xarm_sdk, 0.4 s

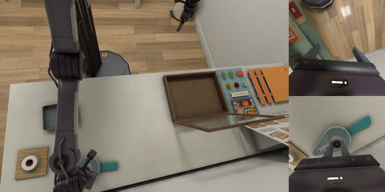R 279 -726 57, 0 0 -100, 100 -7 0, 25. L 481 286 48, 0 0 -100, 0 100 0, 110. Base. Camera 365 -578 777, 6 35 -94, 94 31 17
right.set_servo_cartesian([278.7, -725.6, 57.2, -179.9, -0.1, 85.9])
right.set_gripper_position(190)
left.set_servo_cartesian([480.7, 286.3, 48.0, 180.0, -0.1, -180.0])
left.set_gripper_position(850)
base.move(0.0, 0.0, 0.0)

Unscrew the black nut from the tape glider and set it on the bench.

right.set_servo_cartesian([280.5, -723.5, 53.1, -179.9, -0.1, 133.9])
right.set_gripper_position(0)
left.set_servo_cartesian([480.7, 286.1, 48.2, 180.0, -0.1, -180.0])
base.move(-0.2, 0.0, 0.0)
